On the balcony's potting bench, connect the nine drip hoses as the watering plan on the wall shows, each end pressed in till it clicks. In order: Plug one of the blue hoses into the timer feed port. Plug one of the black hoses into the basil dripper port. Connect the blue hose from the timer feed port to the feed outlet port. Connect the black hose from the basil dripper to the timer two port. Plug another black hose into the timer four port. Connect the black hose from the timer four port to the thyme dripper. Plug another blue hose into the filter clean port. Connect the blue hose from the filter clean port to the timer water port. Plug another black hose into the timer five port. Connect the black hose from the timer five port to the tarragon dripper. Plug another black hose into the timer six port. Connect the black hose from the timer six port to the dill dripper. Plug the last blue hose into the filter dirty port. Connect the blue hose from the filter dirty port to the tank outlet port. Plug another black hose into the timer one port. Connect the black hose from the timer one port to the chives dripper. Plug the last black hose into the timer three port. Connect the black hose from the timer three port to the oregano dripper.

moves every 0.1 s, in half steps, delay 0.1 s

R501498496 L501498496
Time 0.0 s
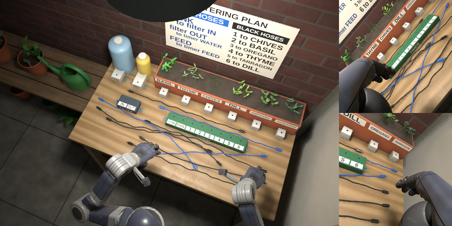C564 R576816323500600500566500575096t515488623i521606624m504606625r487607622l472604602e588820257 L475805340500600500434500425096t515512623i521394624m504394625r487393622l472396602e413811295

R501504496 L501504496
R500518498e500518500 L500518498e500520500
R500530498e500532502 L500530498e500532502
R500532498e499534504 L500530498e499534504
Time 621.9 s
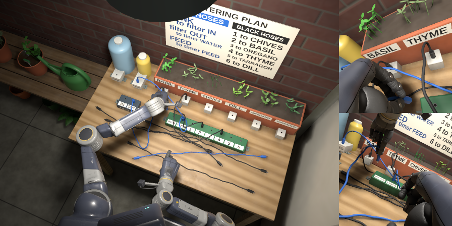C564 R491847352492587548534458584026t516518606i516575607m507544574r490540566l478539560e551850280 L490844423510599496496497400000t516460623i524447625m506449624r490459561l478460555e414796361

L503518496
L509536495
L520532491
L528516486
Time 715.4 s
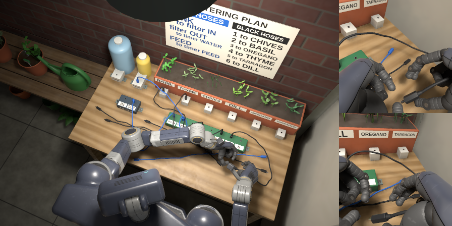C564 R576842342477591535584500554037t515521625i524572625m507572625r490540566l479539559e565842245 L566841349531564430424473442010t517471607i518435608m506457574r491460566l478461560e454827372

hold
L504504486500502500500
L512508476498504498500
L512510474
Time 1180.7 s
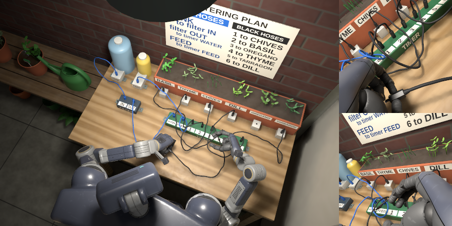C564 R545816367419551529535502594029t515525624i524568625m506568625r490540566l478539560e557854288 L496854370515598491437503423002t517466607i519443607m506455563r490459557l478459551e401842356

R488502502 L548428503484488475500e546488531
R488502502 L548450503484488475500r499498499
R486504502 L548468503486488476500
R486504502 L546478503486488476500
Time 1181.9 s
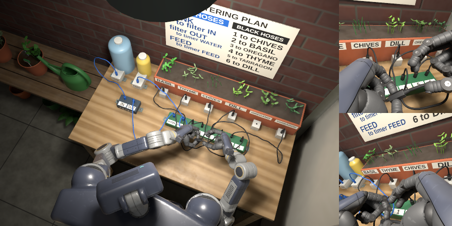C564 R537818370419551529535502594029t515525624i524568625m506568625r490540566l478539560e552856288 L530832372566570472461501408002t517466606i519443607m506455563r490457556l478458551e422844360

L504498499498498498500
hold
hold
hold
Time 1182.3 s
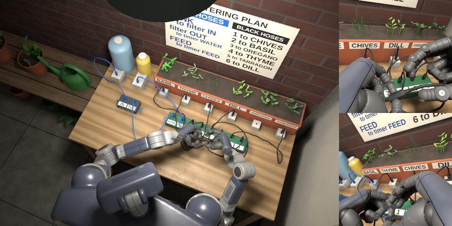C564 R536818370420552530536502593029t515525624i524568625m506568625r490540566l478539560e552856288 L531831373569567472462500407002t517466606i519443607m506455563r490457556l478458551e423845359

hold
hold
hold
hold
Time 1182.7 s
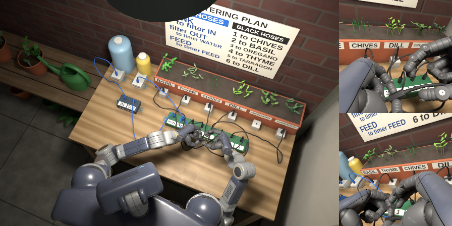C564 R536818370420552530536502593029t515525624i524568625m506568625r490540566l478539560e552856288 L531831373569567472462500407002t517466606i519443607m506455563r490457556l478458551e423845359

hold
hold
hold
hold
R496508497504502503500t500504500i500497500m500496500
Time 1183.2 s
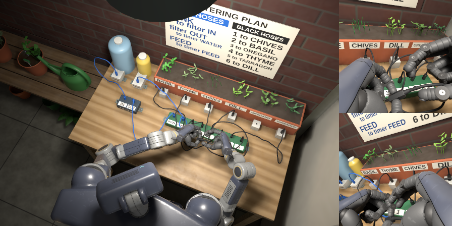C564 R537818370420552530536502593029t515525624i524568625m506568625r490540566l478539560e552856288 L531831373569567472462500407002t517466606i519443607m506455563r490457556l478458551e423845359

R494518499505502505500i500498500m500498500l501500499
R492520499507504505500t500502500i500497500m500497500l501500500
R490520498507504505500t500503500
R492520499505504505500t500507498i500496499m500496499r500500498l500500498 L498498498
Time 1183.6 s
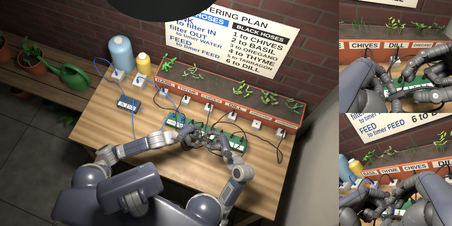C564 R536822370419548533537499593023t515528624i524566625m506566625r490540566l479539559e544859286 L531831373568567472462500407002t517466606i519443607m506455563r490457556l478458551e423845359

R494518499505504505500t500501500i500499500m500499500r499500500l500500499
R496510497i500501500r500500501l500500501
Rr500500501l500500501
R498500498i500501500m500501500
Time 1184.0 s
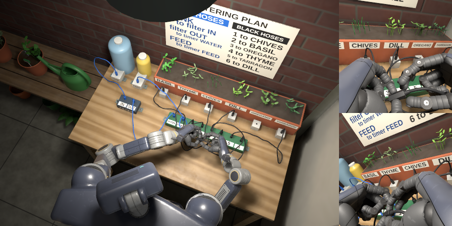C564 R535825370418544537540497592018t515531624i524564625m506564625r490540566l479539559e534860284 L531831372569567472462500407002t517466606i519443607m506455563r490457556l478458551e423845359

hold
Rt500499500
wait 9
Rt500502500i500498500m500498500
Rt500504500i500496500m500496500
Rt500504500i500496500m500496500
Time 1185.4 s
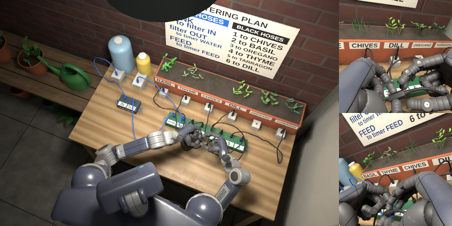C564 R535825370418544536540497592021t515529624i524565625m506564625r490540566l478539560e534860284 L531831372569567472462500407002t517466606i519443607m506455563r490457556l478458551e423845359

Rt500504500i500496500m500495500
Rt500504500i500495500m500495500 Li501505498
Rt500504500m500495500
Rt500504500i500495500m500495500
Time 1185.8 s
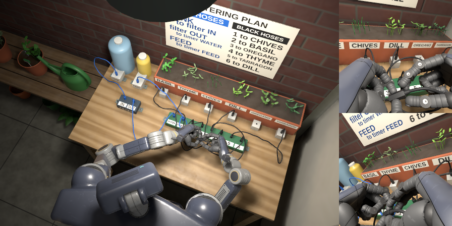C564 R535825370418544536540497592010t515534624i524559625m506558625r490540566l478539560e534860284 L531831372569567472462500407002t517466606i519443607m506455563r490457556l478458551e423845359

Rt500504500i500495500m500501500
Rt500499500i500495500m500501500
Ri500494500
Ri500494499
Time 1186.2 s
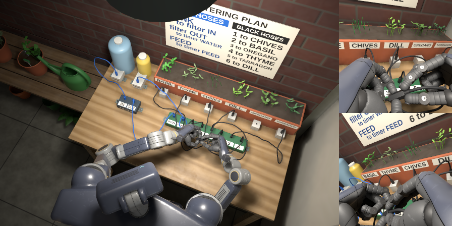C564 R535825370418544537540497592004t515537625i524554626m506557626r490540566l478539560e534860284 L531831373569567472462500407002t517466606i519443607m506455563r490457556l478458551e423845359

Rt500501500m500499500
Rt500506499i499497499m500497499r500500499l500500499
Rr500500497l501500498
Rl501500497
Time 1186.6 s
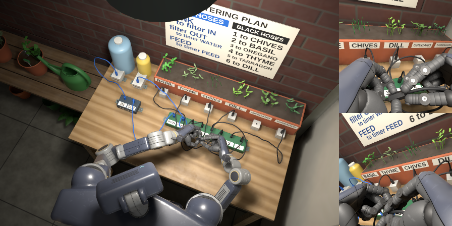C564 R535825370418544537540497592001t515537624i524550625m506556625r490540565l478539559e534860284 L531831372569567472462500407002t517466606i519443607m506455563r490457556l478458551e423845359

Ri499498499m500497499r500500497
Rt500505499r500501498l500501498
Rr500501498
hold
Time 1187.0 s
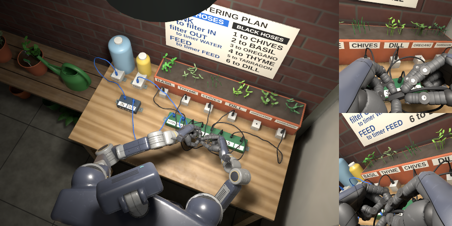C564 R535825370418544537540497592001t515537624i524550625m507556625r490540563l479539556e534860284 L531831372569567472462500407002t517466606i519443607m506455563r490457556l478458551e423845359

hold
Rr500501499l500500499
Rt500502499i500501500m500499499l501500500
Rt500497500i500508501m500503500r500500502l500500502
Rt500493500i502514501m500507500l500499504
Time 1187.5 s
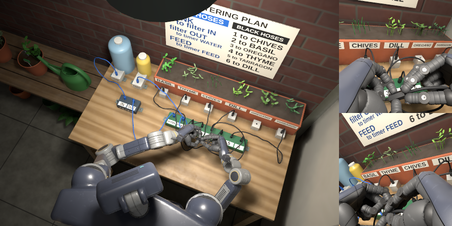C564 R535825370418544537540497592001t515538624i524551625m507557625r490541562l479540555e534860284 L531831373569567472462500407002t517466606i519443607m506455563r490457556l478458551e423845359

Rt500492500i502513500m500507500
Ri500508499r500500502
Ri499502500
Rr500500502
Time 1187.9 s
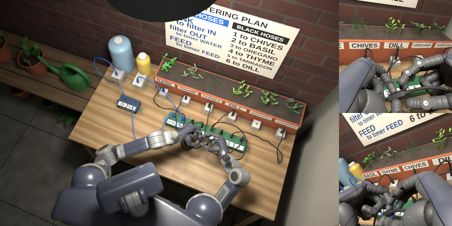C564 R535825370418544536540497592019t515530624i525564625m507564625r490541564l478539559e534860284 L531831372569567472462500407002t517466606i519443607m506455563r490457556l478458551e423845359

Rr500499501
hold
hold
Rt500505500i500493499m500495500
hold
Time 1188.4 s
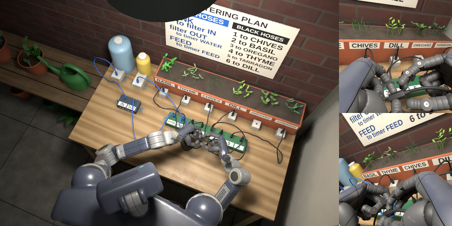C564 R535825370418544537540497592019t515529624i524563626m507564625r490540566l478539559e534860284 L531831372569567472462500407002t517466606i519443607m506455563r490457556l478458551e423845359

Rt500505500i499494500m500495500
Rt500505500i499495500m500495500 Lt503492496
Rt500504500i500495500m500495500
Rt500505500i500494500m500495500
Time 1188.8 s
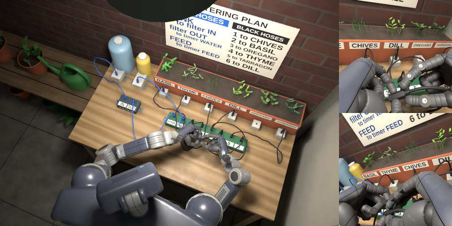C564 R535825370418544537540497592007t515535624i524556626m507558625r490540566l478539559e534860284 L531831372569567472462500407002t517466606i519443607m506455563r490457556l478458551e423845359

Rt500502499i500499499m500498499
Rt501507497i499498498m499497497r500501498l501500498
Rr500500497
Rt500507498i499497499m499495498l501500497
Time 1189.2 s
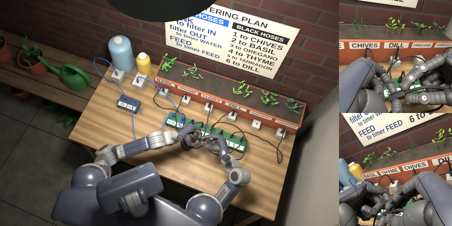C564 R535825370418544537540497592003t515537624i524553625m507556625r490540565l479539559e534860284 L531831372569567472462500407002t518466606i519443607m506455563r490457556l478458551e423845359

Rm500495499r500500497
Rr500500497l500500498
Rl500500498
Rr500500497l500501498
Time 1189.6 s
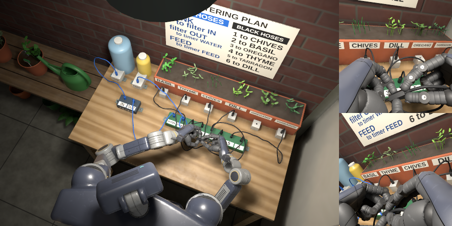C564 R535825370418544537540497592001t515538624i524553625m506556626r491540562l479539556e534860284 L531831372569567472462500407002t518466606i519443607m506455563r490457556l478458551e423845359

Lt501496498i500503499
Rt501505499r499501498l500501499 Lt500499500i500501500
Rm500496499 Lt500501500i500499500
Rr499501499 Lt500503500i500497500
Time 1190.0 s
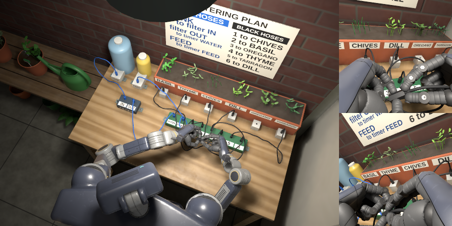C564 R535825370418544537540497592001t515538624i523553625m506556626r491540560l479540554e534860284 L531831372569567472462500407002t518466606i518443607m506455563r490457556l478458551e423845359

Rr500501499 Lt501504500i500496500
Lt500507501i499492500m500501502r500501502l500501501
Rr500501500 Lt499515500i498485500m500501506r500502504l501502503
Lt498514500m500502507r501503505l501502506
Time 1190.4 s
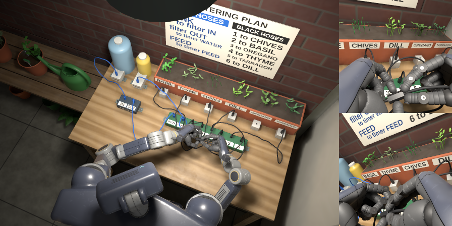C564 R535825370418544536539497592001t515538624i523552625m506555626r490541560l479540554e534860284 L531831372569567472462500407009t518471607i518438607m506455563r490457556l478458551e423845359

Lt499507499m500501507r500501506l500500504
Lt499501500m500500505l500501502
Lm500499504r500499503l500500502
Lr500500502
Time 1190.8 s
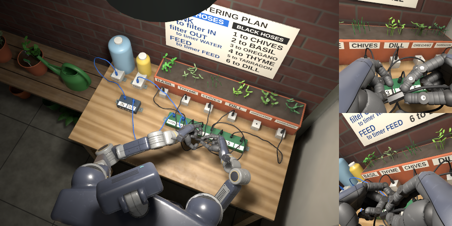C564 R535825370418544536540497592000t515538624i523552625m506555626r490541560l479540554e534860284 L531831373569567472462500407026t517482606i517425607m506457572r490459563l478460556e423845359

L496498499m500499502r500500502
R498496500 L492496501l501500502
R500494498 L488494502r500501501
R502494498498502500500 L485492504
